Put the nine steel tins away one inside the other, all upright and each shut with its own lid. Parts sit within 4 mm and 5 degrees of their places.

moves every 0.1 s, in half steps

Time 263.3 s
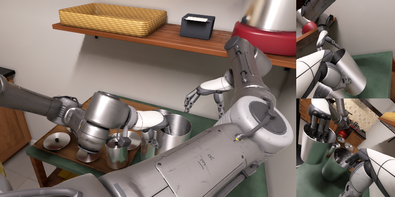C532 R555608403500600500407500537104t509490633i525612635m506613636r488613631e544558318 L515617369525596513414529457000t518455634i525440634m506442635r489437631e426616408

L528596506499508499500t501470485e456524498
L527598513499508499500t501470485e458520500
L524598516500506497500t501470485e462518498
L523590514500506497500t500470485e469514497
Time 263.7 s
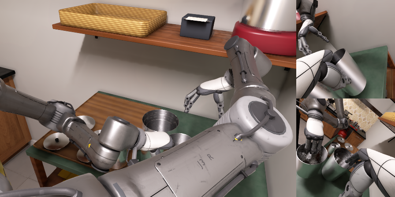C532 R555608403500600500407500538104t509490633i525612635m506613636r488613631e544558318 L522638371526596512412528461000t518455634i525440634m506442635r489437631e419621407

L520580514500506497500t500470485e476512496
L515562510t500470485e484508496
L508542509500504497500t500470485e490506496
L504522504t500470485e493504499
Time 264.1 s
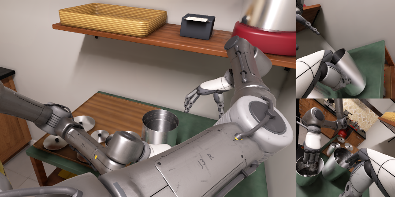C532 R555608403500600500407500538104t509490633i525612635m506613636r488613631e544558318 L526652373526596511411529464000t518455634i525440634m506443635r489437631e416623406

Lt500471485
Lt500471485
Lt500471485
Lt500471486
L499498499t500471486
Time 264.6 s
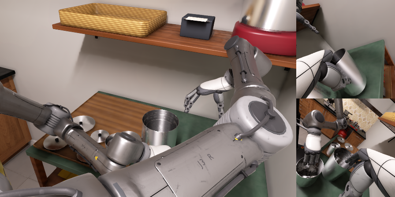C532 R555608403500600500407500538104t509490633i525612635m506613636r488613631e544558318 L526653373527596511411529465000t518455633i525440634m506443635r489437630e415623406

L499500499t500471486
L501510499t500471486
L503520497t500471486
L500524497t500471486
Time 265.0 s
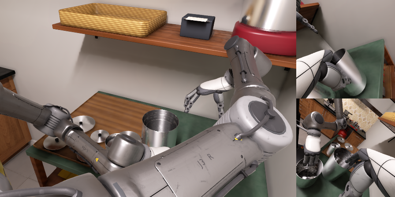C532 R555608403500600500407500538104t509490633i525612635m506613636r488613631e544558318 L526656373527596511411529465000t518455634i525440634m506443635r489437630e415624405

L499522499t500471486
L500516500t500471486
L500510503t500471486
Lt500471486
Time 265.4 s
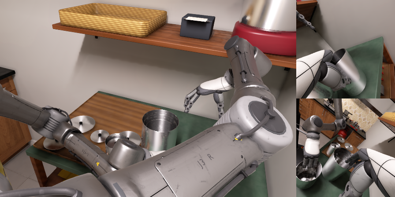C532 R555608403500600500407500537104t509490633i525612635m506613636r488613631e544558318 L527660373527596511411529465000t518455634i525440634m506443635r489437630e414626404

Lt500471486
Lt500471486
L500498500t499471486
L500500500t499478490i497512495m500507496r500504498
Lt499492498i499504499m500503499r500501500
